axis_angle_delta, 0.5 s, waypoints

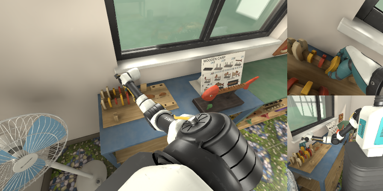R 617 -386 106, 10 20 -97, 90 -44 0, 35, tips 15 11 125, 15 78 125, 6 44 71, -10 40 63, -21 40 56. Base. Head -43 49. Camera 50 -58 740, 48 -45 -76, -68 -73 0

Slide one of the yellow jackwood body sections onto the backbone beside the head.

position: -0.5 0.2 6.0; rotation: -0.44 -0.90 -0.01 4.0; gripper: 2.0; thumb: 0.0 1.1 -0.1; index: 0.1 -1.3 -0.2; middle: 0.0 0.0 -0.6; ring: 0.0 0.1 -0.6; little: 0.0 0.1 -0.4
base: 0.0 0.0 0.0
